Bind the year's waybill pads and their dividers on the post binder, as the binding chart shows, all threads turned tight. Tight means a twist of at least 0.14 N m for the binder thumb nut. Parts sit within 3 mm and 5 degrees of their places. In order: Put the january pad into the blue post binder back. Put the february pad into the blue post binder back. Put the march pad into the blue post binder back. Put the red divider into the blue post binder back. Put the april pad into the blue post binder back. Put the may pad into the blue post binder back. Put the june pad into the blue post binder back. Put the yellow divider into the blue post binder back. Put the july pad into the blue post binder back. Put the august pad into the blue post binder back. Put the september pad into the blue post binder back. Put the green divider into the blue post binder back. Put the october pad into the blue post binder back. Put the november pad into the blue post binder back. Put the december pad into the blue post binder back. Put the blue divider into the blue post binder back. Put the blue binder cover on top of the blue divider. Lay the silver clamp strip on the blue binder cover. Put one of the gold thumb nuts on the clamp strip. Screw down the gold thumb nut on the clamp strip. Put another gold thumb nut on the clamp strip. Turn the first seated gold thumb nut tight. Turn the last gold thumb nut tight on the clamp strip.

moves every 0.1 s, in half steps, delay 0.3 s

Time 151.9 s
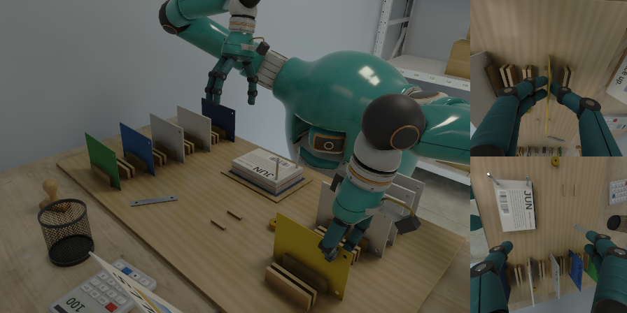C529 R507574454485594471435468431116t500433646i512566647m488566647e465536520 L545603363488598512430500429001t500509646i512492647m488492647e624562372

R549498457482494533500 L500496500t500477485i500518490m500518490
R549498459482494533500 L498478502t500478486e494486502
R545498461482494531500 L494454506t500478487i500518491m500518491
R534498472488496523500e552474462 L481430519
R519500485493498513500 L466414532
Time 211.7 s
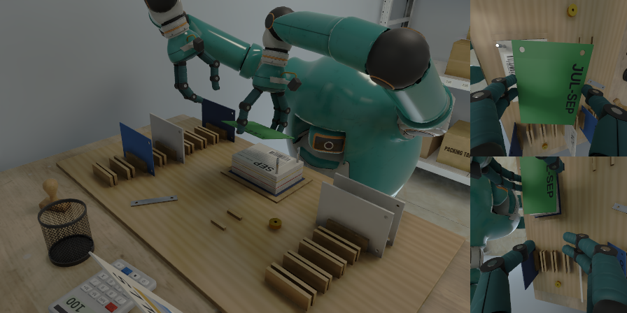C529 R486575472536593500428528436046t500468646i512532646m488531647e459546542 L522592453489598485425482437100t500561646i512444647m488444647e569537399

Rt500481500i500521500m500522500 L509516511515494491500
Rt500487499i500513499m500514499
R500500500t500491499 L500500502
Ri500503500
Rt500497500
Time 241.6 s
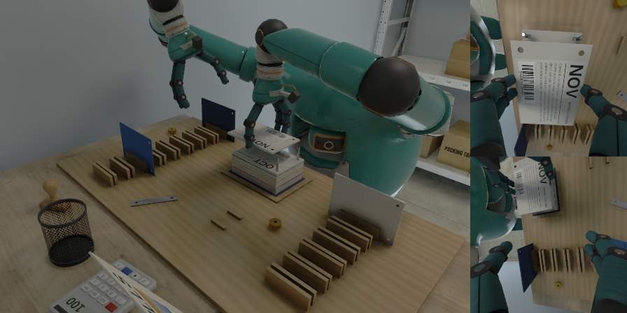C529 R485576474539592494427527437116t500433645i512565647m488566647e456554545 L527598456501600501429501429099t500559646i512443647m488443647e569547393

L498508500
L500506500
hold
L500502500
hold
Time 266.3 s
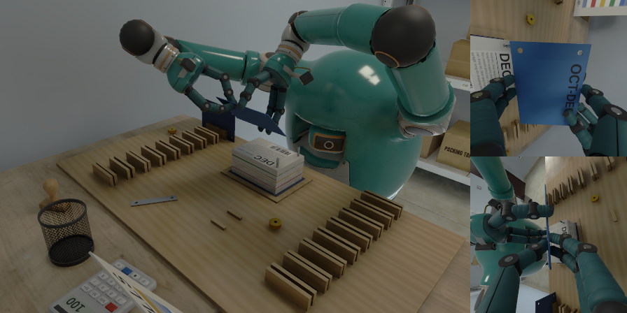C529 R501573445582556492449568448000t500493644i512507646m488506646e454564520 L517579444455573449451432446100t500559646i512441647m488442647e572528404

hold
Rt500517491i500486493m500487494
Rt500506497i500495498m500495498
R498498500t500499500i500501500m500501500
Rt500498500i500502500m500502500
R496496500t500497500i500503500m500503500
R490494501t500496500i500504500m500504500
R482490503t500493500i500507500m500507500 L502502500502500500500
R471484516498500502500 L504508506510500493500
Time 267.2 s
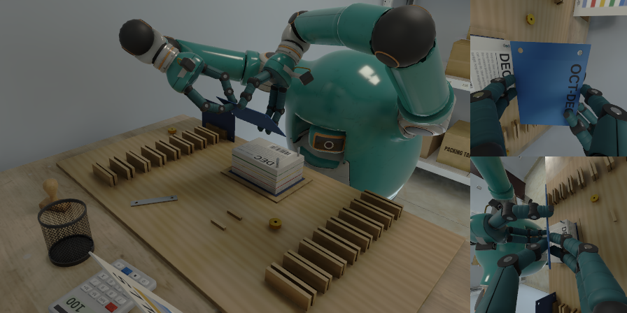C529 R501573445582556492449568448001t500491645i512509647m488508646e454563520 L517579444455573449451432446100t500559646i512442647m488442647e572528404

R462484535495500508500t500495500m500505500 L507516514517502485500
R469500568491498517500 L507524520523502478500
R480520596488496523500 L510528523526502476500
R487528607488496527500e506486620 L510530523526502474500
R489528607488496529500 L510532523528502474500
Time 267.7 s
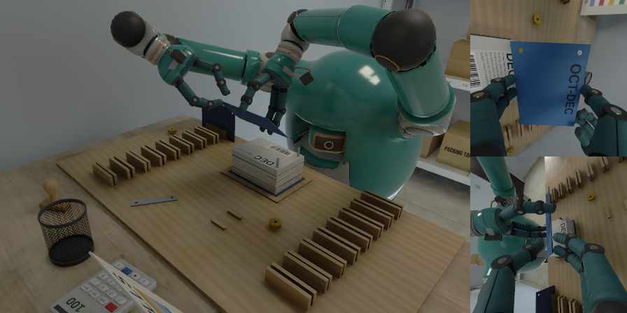C529 R494570450580560491446564446015t500483645i512516646m488516646e453562528 L518582446460581456445441441100t500559646i512442647m488442647e571531402

R489528605488496527500 L512532523528502474500
R487530605486494527500 L511530521528502474500
R487530607486494527500 L510532523528504474500
R489528607488496527500 L509532521528502474500
R489528605488496527500 L509526517523502478500
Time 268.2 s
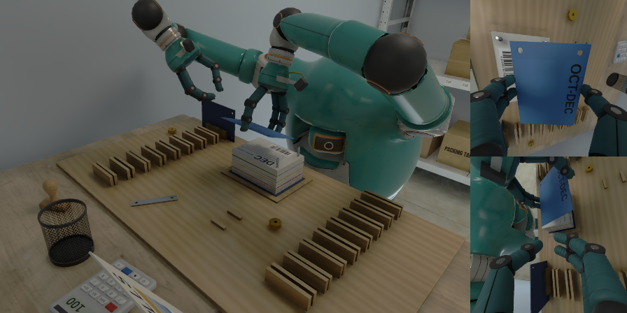C529 R490578479563576484434541437017t500483645i512516647m488516646e460559562 L522591453482596480433473430100t500559646i512442647m488442647e567541398

R489530605488496527500 L507518512517502485500
R489530607488496527500e621486606 L505510508
R489528603488496525500 L502504502502500498500
R491522581489496521500 L500500500
R494514555495498514500e563518538
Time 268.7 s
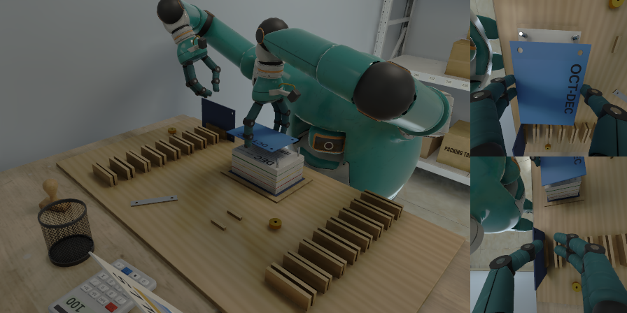C529 R487586508542587476429515431017t500483645i512516647m488516646e487553595 L525598458501600501429502429100t500559646i512442647m488442647e565549395

R496506526499498508500e525516516
R499502508e504506504
hold
hold
hold
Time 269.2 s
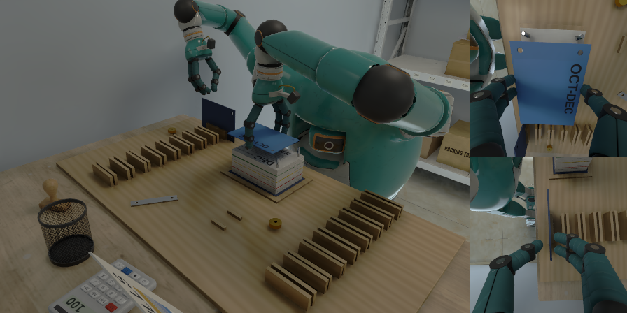C529 R485591524530591470430499429017t500482645i512516647m488516646e503556605 L525598458501600501429502429100t500559646i512442647m488442647e565549395

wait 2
R498522498 L513504485
R496544496 L524508472498502500500
R498550496 L519510479
R498544500t500503500i500496500m500497500 L506508494
R500530502t500504500i500495500m500496500 L500508500500500498500
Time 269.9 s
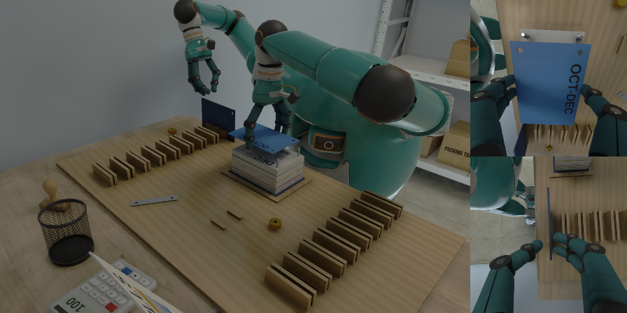C529 R484594524530591470430500429017t500482645i512516647m488516646e503556605 L527599456501600501429501429100t500559646i512442647m488442647e567550392

R500516500i500495500 L500508500
Rt500504500i500495500m500496500 L500506500
R500502500t500504500i500495500m500496500
Ri500495500m500496500 L498502500
Rt500504500i500495500m500496500
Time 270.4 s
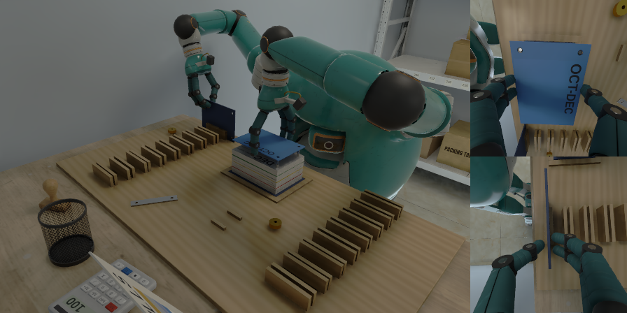C529 R484603524530591470430500429009t500486645i512512647m488513646e504555606 L528601454502600500429501430100t500559646i512442647m488442647e568551391

Rt500499500i500499499m500496500 L502502498
Ri500500499m500496500
Rt500504498i500495498m500498499 L502502502
Rt500515494i500488496m500492496
Rt500523488i500482492m500486492
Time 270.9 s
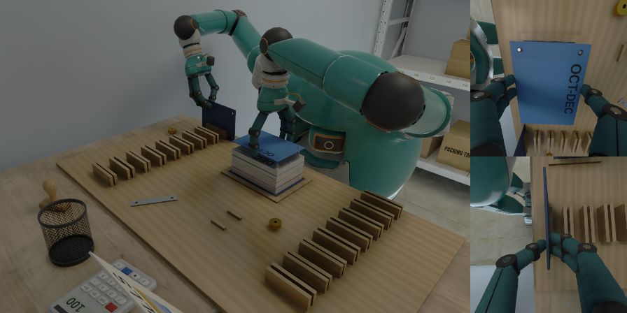C529 R484603524530591470430500429002t500488645i512508647m488508647e504555606 L528601454502600500429501430100t500559646i512442647m488442647e568551391

Rt500524486i500481490m500483491 L498500500
Rt500523487i500480490
hold
hold
R502476498 L500502498
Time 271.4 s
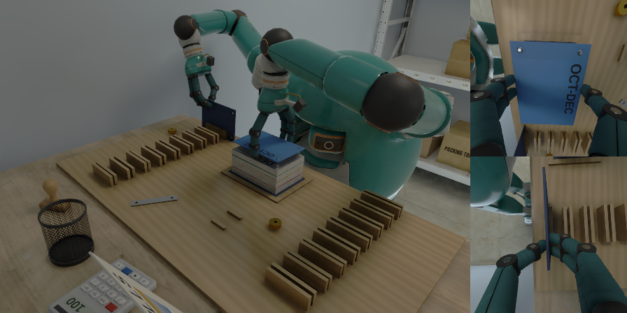C529 R484603524530591470430500429000t500491644i512506646m488506646e505555606 L528602454502600500429501430100t500559646i512442647m488442647e568551391

R508450493e488504497 L500506498
R521428481e475502490 L500516500
R534414468e461496481 L500522500t500490500i500508501m500508501
R541410459 L500518500t500497500i500503500m500503500
R543412457 L500510500t500501500i500499500m500499500
R538428465 Lt500502500i500498500m500498500
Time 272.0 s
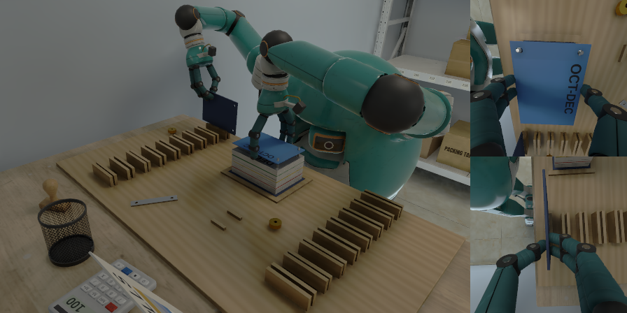C529 R487591521529591470430500429000t500491644i512506646m488506646e499555603 L528604454502600500429502430100t500559646i512442647m488442647e567553391

R526450476 Lt500503500i500496500m500496500
R513474487 Lt500504500i500496500m500496500
Lt500505500i500496500m500495500
Lt500504500i500497500
R500500500t500522488i500480489 Li500498500
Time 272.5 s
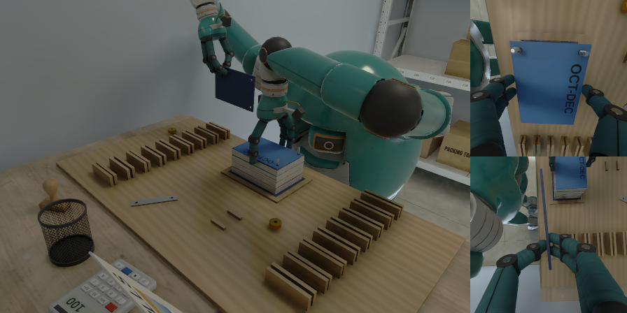C529 R497572512530591471430500429000t500491644i512506647m488506646e487553595 L528606454502600500429501430106t500562646i512438647m488439647e567554391

L500498500
L500486500i500499500
R498504502 L500470500
R489520509 L500450498498500502500
R479538519 L498436498496500504500e513456511
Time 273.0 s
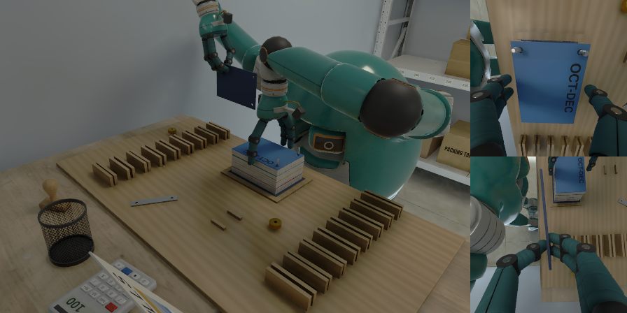C529 R497571512530591470430500429000t500491644i512506646m488506646e487553595 L528605454502600500429501430115t500567646i512434647m488435647e567553391

R474552526 L496442494487502513500
R472560530 L491456491475504522500
R470564530e540512525 L489464489472504526500
R470558528e531512520 L489466489472502526500
R481532517 L489468489472502526500
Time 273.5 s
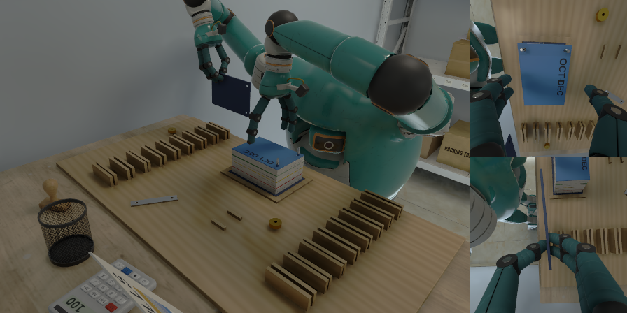C529 R491582517530591470430500429000t500491644i512506646m488506646e496554601 L527591452492599490428487431116t500567646i512434647m488435647e570542394

R498500502 L489468487472504526500
R521458481 L489468487472504526500
R537426459i500479488m500484492 L489468487472502526500
R536420443504500496500 L489470487472502526500
R525432428509500489500 L489472489474504526500
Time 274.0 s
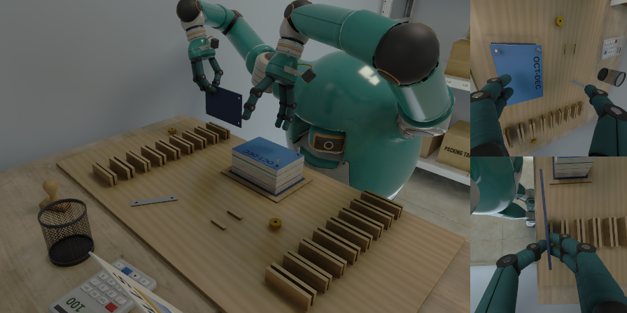C529 R489586519530591470430500429000t500491644i512506646m488506646e499555603 L523582448467588466434453442116t500567646i512434647m488435647e573532400

R502462410515502483500 L491476491477504522500
R483490395518502477500 L493482492483502515500
R472506390522500472500e389532347 L496492494490500507500
R472510390522500472500
R474510389522502474500
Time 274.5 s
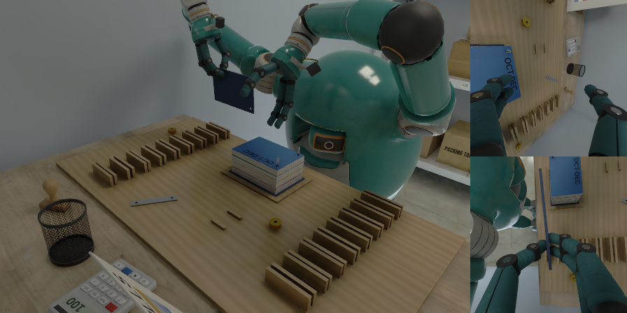C529 R493572498540589480430515430000t500491644i512506646m488506646e468555576 L520574445449569449445428457116t500567646i512434647m488435647e574526404

R476510389522502474500
R488508389522502474500 L500500500
R506506389522502474500
R533500398518502475500
R552494410516502477500
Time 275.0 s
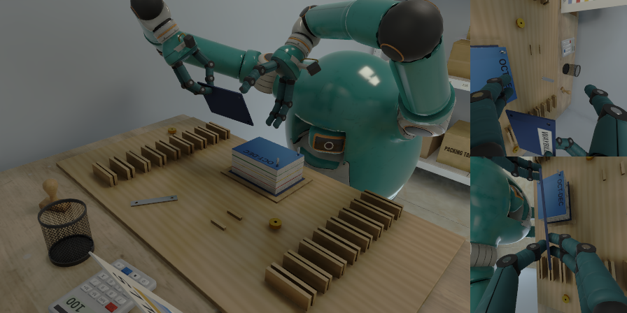C529 R487575468562578498438548438000t500491644i512506646m488506646e453562535 L520574445449568448446427458116t500567646i512434647m488435647e574526405

R557490430511504481500
R551492452507504485500e511498457
R530494476
hold
hold
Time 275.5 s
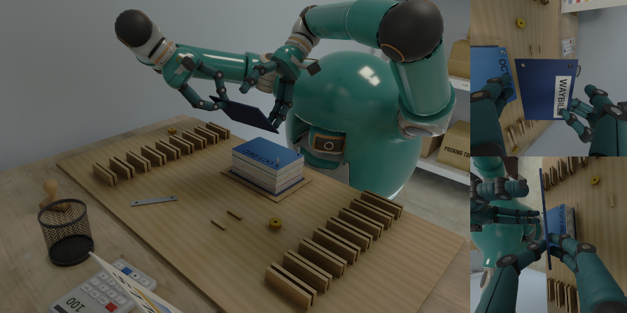C529 R499573446576564507448568448000t500491644i512506646m488506646e456565511 L520574445449568448446427458116t500567646i512434647m488435647e574526405

hold
hold
hold
hold
L496504498506496494500
Rt500521488i500478487 L490508497511494487500
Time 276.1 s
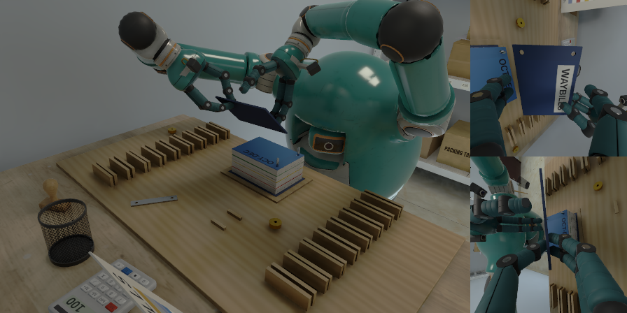C529 R501573445577564507448568448000t500491644i512506646m488506646e456564510 L520574445449568448446427458116t500567646i512434647m488435647e574526405

L488510497515492485500
L488510495513492485500e494506496
L487518491507496491500
L487524489t500495500i500503500m500503500
L491518491t500488500i500511500m500511500
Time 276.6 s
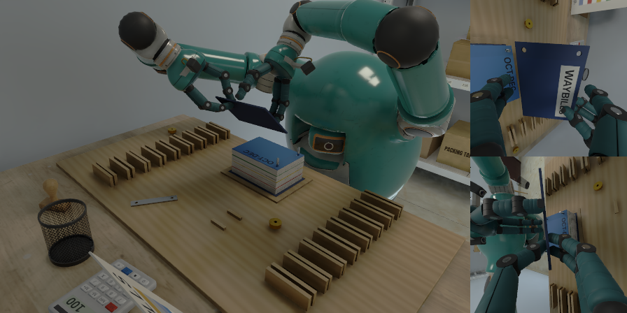C529 R501573445577564507448568448000t500491644i512505646m488506646e456564510 L518576444459578452441438448116t500567646i512434647m488435647e572528404

L498504496500500500500t500488500i500511500m500511500
L502500498t500496500i500499500m500499500
Lt500499501i500500501m500501501
Lt500490502i500507502m500508502
Lt500482502i500516502m500516502
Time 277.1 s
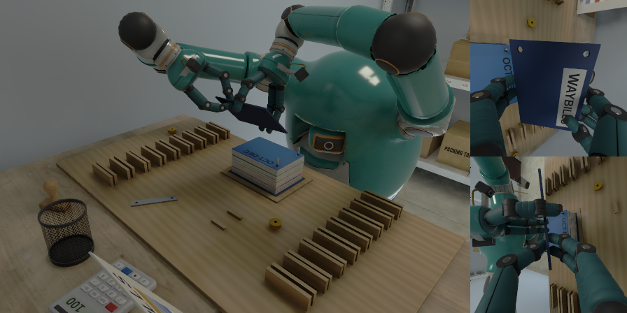C529 R501573445577564507448568448000t500491644i512505646m488506646e456564510 L516579442461579453441439447099t500558645i512442647m488442647e572530402

R500500500500500498500 Lt500482501m500514501
Lt500481500i500516500m500516500
hold
hold
Lt500487501i500512501m500512501
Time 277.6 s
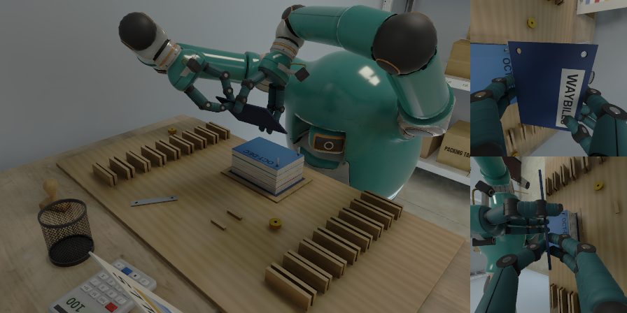C529 R501573445577563507449568448000t500491644i512505646m488506646e456564510 L516579442461579453441439447096t500556646i512442648m488442648e572530402

Lt500496501i500504501m500504501
Lt500501500i500499500m500499500
Lt500502500i500498500m500498500
Lt500502500i500497500m500497500
Lt500503501i500496501m500496501
Lt500507500i500495500m500495500
Lt500508500
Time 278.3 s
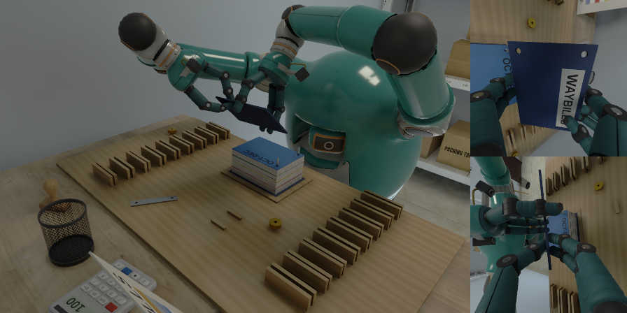C529 R501573445577563507449568448000t500491644i512505646m488506646e456564510 L516579442460579453441439447102t500559646i512440647m488440647e572530402

Lt500506499i500498499m500498499
Lt500502499
L500498502
L506488506494504506500
L515480511489506513500m500499500
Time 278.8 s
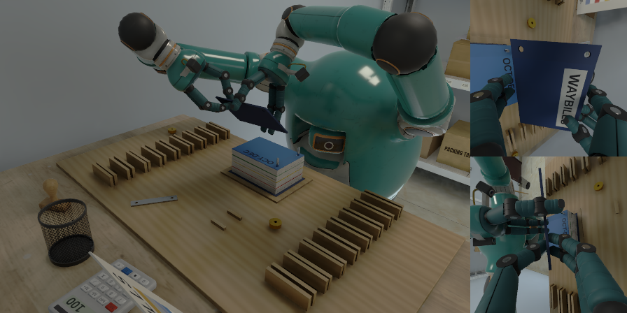C529 R501573445577563507449568448000t500491644i512505646m488506646e456564510 L516579442460579453441439447116t500568646i512435647m488435647e572530402

L519476513487508517500
L519478511487508515500
L510486505491504509500
hold
hold
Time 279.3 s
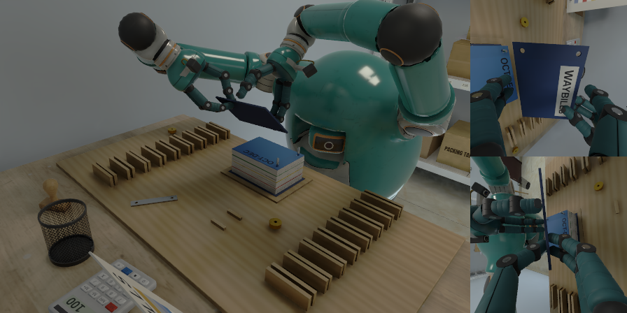C529 R501573445577563507449568448000t500491644i512505646m488506646e456564510 L519574445449570449445428456116t500567645i512434647m488434647e574526404

hold
Rt500521489i500477486
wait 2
L496504504502494494500
L490510505501488488500
L486518497499490490500
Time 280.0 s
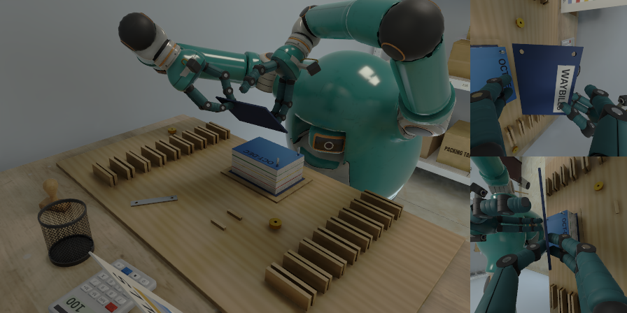C529 R501573445577563507449568448000t500491645i512505646m488506646e456564510 L520574445449568448446427458116t500567645i512434647m488434647e574526405

L485522487t500495500i500504500m500504500
L491516489t500487500i500512500m500512500
L500506494i500512500
Lt500498501i500501500m500500501
Lt500495502i500503501m500501501
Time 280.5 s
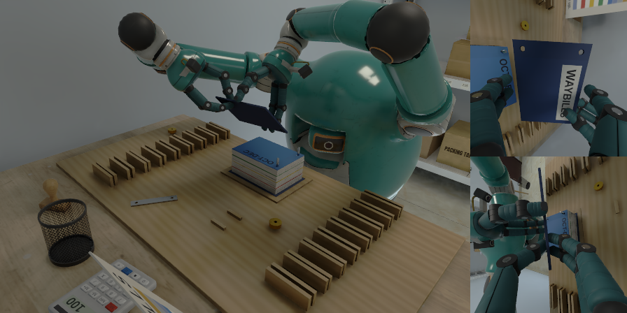C529 R501573445577563507449568448000t500491645i512505646m488506646e456564510 L517578443456571445445431454107t500562645i512439647m488438647e570528406

Lt500486503i500509502m500508502
Rm500485493 Lt500480502i500515502m500515502
L500500500
Lt500479500i500517501m500516500
hold
